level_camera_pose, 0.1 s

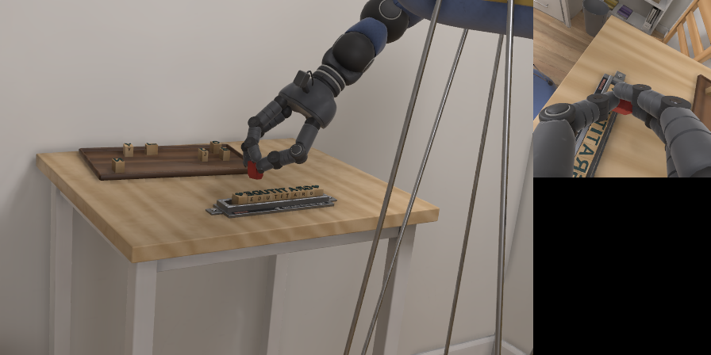R 21 385 1372, -59 70 -41, -73 -24 64, 3, tips 0 -15 174, 15 -2 172, -15 23 178. Base. Camera 1273, 3 29 96, 100 -9 0
R505596593441570459427476564003t500500500i500500500m500500500 B500500500

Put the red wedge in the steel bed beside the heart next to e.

R498598585437569465434475571000t500516494i500497499m500477491
